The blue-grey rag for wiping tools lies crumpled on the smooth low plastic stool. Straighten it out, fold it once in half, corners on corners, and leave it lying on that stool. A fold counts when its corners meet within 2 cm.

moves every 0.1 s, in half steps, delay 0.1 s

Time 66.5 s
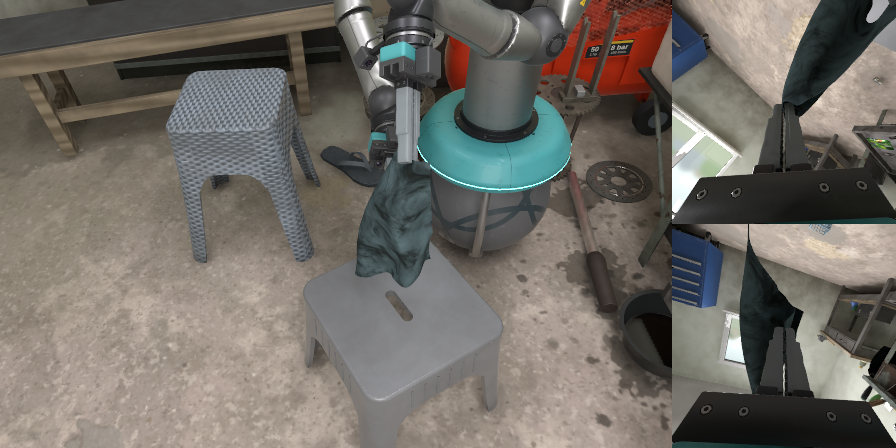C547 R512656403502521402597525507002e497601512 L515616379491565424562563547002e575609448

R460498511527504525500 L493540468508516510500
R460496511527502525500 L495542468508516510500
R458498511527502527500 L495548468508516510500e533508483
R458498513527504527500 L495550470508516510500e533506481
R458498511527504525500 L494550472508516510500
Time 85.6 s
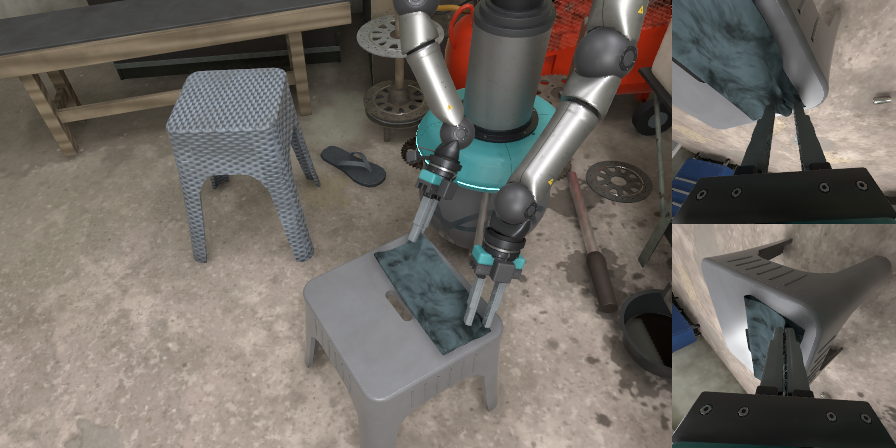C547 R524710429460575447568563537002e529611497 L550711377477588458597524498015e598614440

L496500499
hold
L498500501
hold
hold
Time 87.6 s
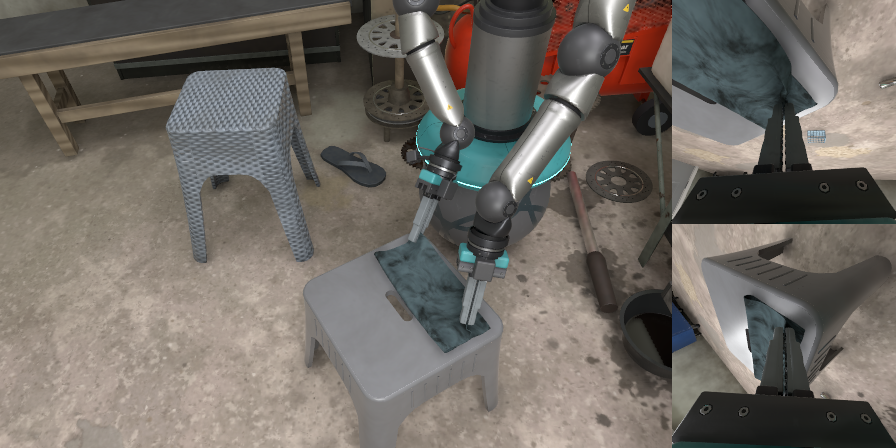C547 R524710429460575447568563537002e529611497 L544711379484590460597508478002e589611438

L486502509498510501500
L491500504497506503500
L497502503
hold
hold
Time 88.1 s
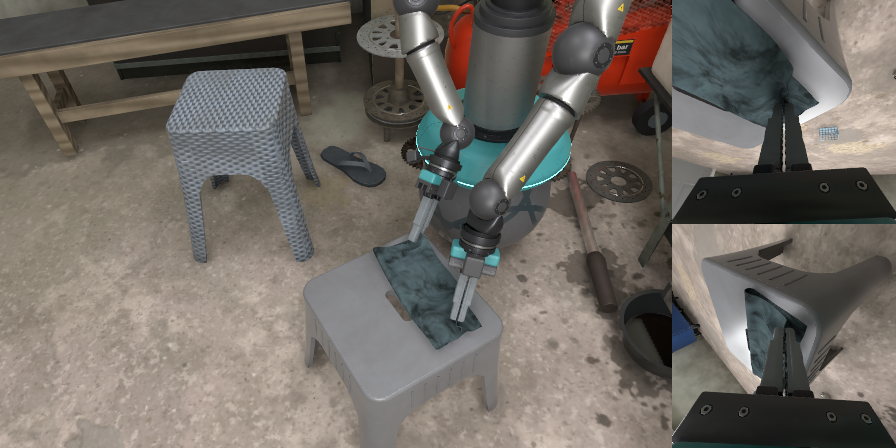C547 R524710429460575447568563537002e529611497 L542712381480589460596509472002e589611439

hold
L502496499501498502500
R498500501 L507494496503494505500
R497500505 L517494490504484507500
R496500507 L522494487504478509500
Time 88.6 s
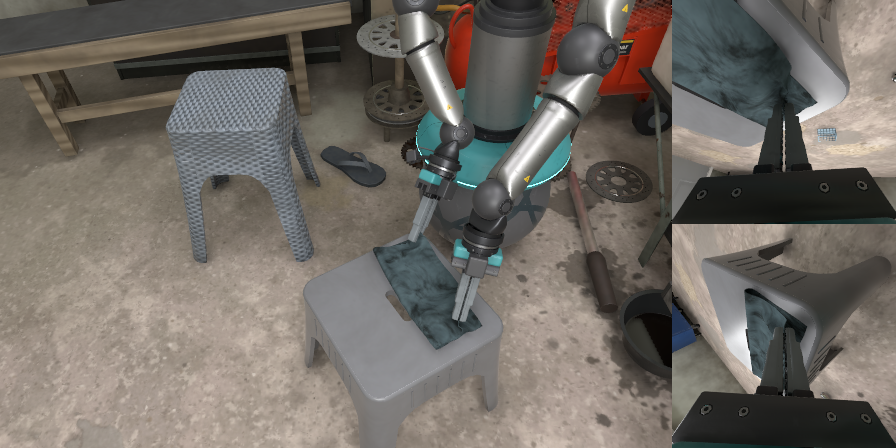C547 R524710430461575447568563537002e529611497 L543711380480589460597512478002e592612439

R499500506 L522500487502476509500
R499500506 L517506488498480508500
L510508494499488504500
R498502501 L504506499500494500500
hold
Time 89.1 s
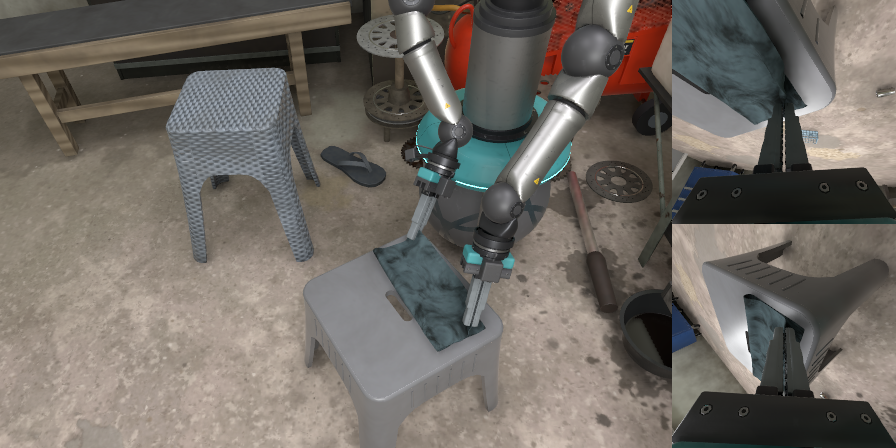C547 R523710431460575447568563537002e527611498 L547712378481589458598517492002e592613439

hold
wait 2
L503496497500502498500
L505492495501506496500
L505490495500514490500
L505490495499520485500
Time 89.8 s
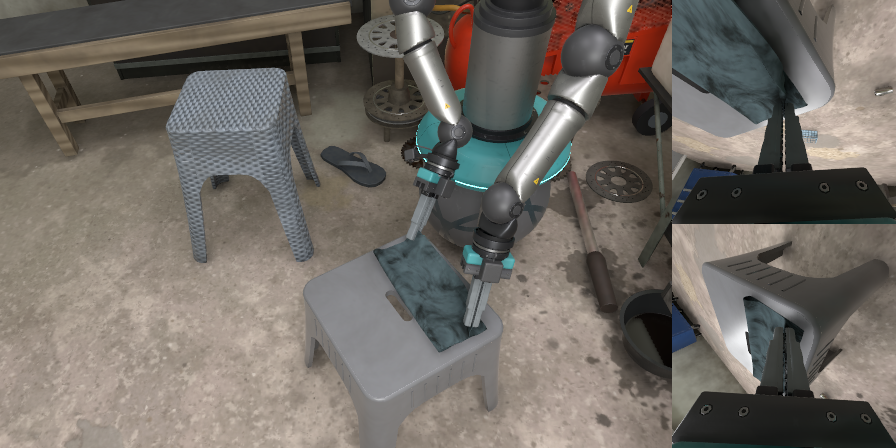C547 R523710431460575447568563537002e528611498 L548711377482589459598515489002e594613439

L496498501500522490500
L490508508501520496500
L483510512500514500500
L480506516501508504500
L477502517504502511500
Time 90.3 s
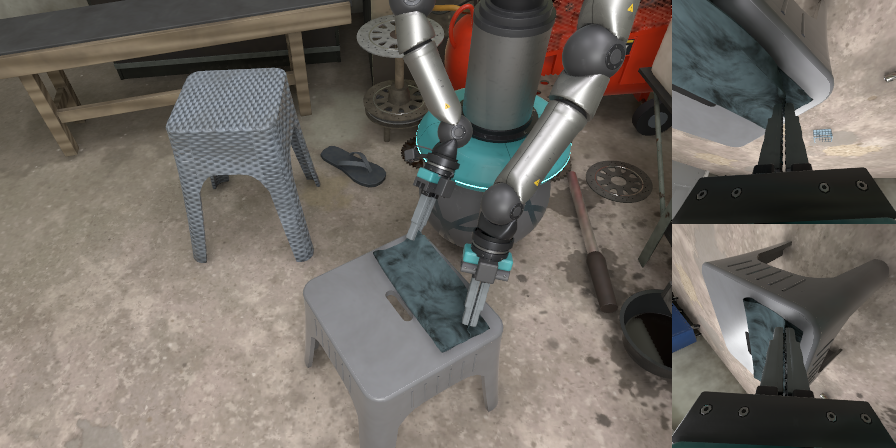C547 R523710431460575447568563537002e528611498 L545711379481590462596509474002e592612438

L479504518504496517500
L484504515507490524500
L491502510508486527500
L497502503511482525500
L499504504513482522500
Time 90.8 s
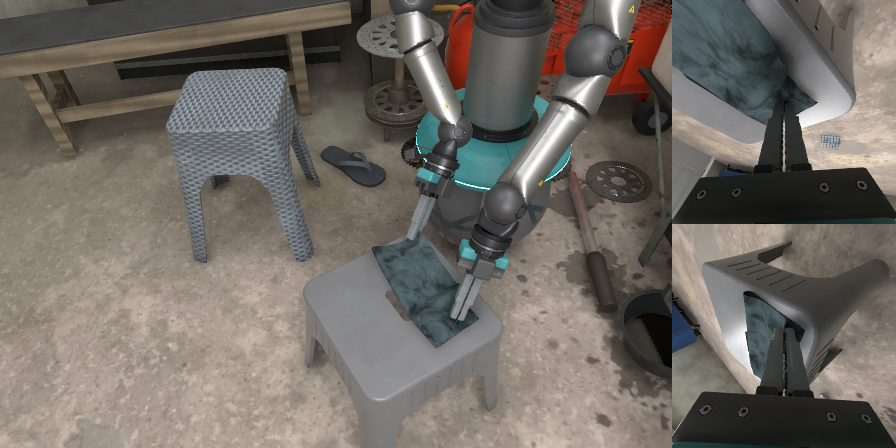C547 R523710431460575447568563537002e528611498 L541712382467587464594529482002e595613439

L500502500511486515500
L502500500506490510500
hold
L500502500
L500502500502500500500
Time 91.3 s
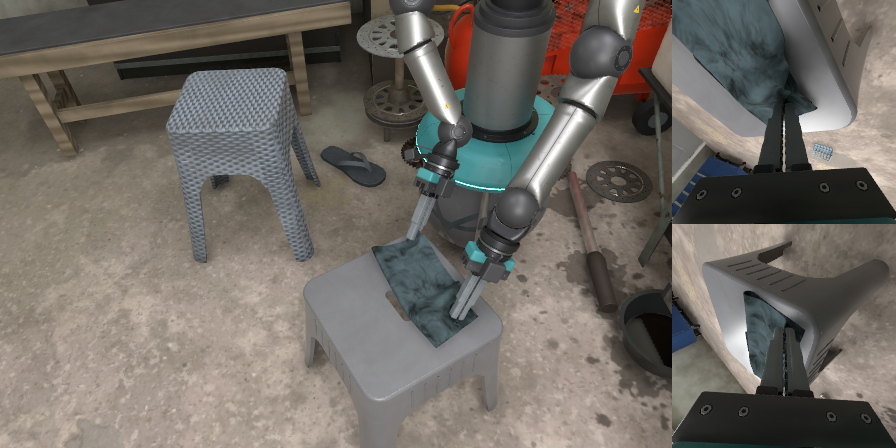C547 R523710431460575447568563537002e528611498 L542712382461586466592539493002e596613439

hold
L500500500
hold
L500502500498500500500
hold
